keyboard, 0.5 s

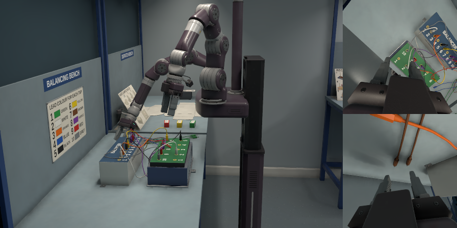R -305 638 1993, -42 77 -49, 76 0 -65, 50. L -22 357 1484, -23 97 -11, -48 -1 88, 50. Base. Camera 696, 0 24 97, 100 2 0

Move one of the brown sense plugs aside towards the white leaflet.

R> a1 f20 w2 x23
